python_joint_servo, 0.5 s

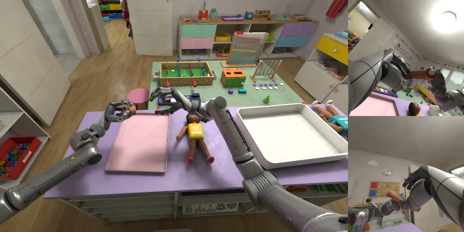R joints 27 14 -13 97 116 -54 -36, 589 49 985, -20 95 -23, 46 29 84, 42, tips 14 22 134, 26 80 135, 7 81 135, -11 44 71. L joints 16 50 -41 110 48 18 67, 610 154 946, 18 -98 -4, -88 -14 -45, 14, tips 16 -36 133, 26 -67 135, 7 -66 135, -11 -47 60. Torso joints 690. Base. Head -3 46. Camera 136 -3 1390, 69 -4 -72, -5 -100 0
right.servo_j([0.473, 0.249, -0.219, 1.697, 2.025, -0.935, -0.635])
right.gripper.move(0.042)
right.move_thumb(0.014, 0.022, 0.134)
right.move_index(0.026, 0.080, 0.135)
right.move_middle(0.007, 0.081, 0.135)
right.move_ring(-0.011, 0.044, 0.071)
left.servo_j([0.280, 0.878, -0.721, 1.921, 0.832, 0.312, 1.163])
left.gripper.move(0.014)
left.move_thumb(0.016, -0.036, 0.133)
left.move_index(0.026, -0.067, 0.135)
left.move_middle(0.007, -0.066, 0.135)
left.move_ring(-0.011, -0.047, 0.060)
torso.move(0.690)
base.move(0.000, 0.000, 0.000)
head.move(-0.052, 0.800)

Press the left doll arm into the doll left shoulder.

right.servo_j([0.475, 0.214, -0.278, 1.672, 2.083, -0.851, -0.695])
right.gripper.move(0.041)
right.move_thumb(0.014, 0.023, 0.134)
right.move_index(0.026, 0.079, 0.135)
right.move_middle(0.007, 0.080, 0.136)
right.move_ring(-0.010, 0.044, 0.071)
left.servo_j([0.272, 0.756, -0.739, 1.825, 0.862, 0.478, 1.180])
left.gripper.move(0.000)
left.move_thumb(0.016, -0.049, 0.129)
left.move_index(0.024, -0.061, 0.133)
left.move_middle(0.007, -0.060, 0.132)
torso.move(0.689)
